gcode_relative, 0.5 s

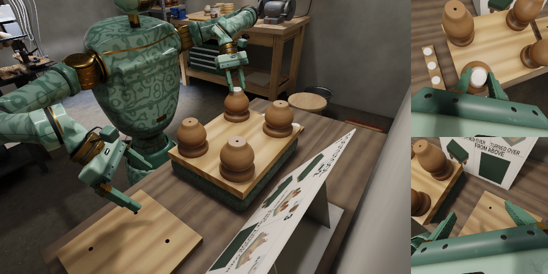R 575 -382 178, 47 40 -79, 65 -76 0, 110. L 486 129 198, 45 -26 -85, -50 -87 0, 36. Base. Camera 952 -550 568, -56 59 -58, 75 65 -7

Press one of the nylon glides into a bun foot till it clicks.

T2 G91 G1 X0.0 Y-0.4 Z0.4 A0.0 B0.0 C0.0 S60.0
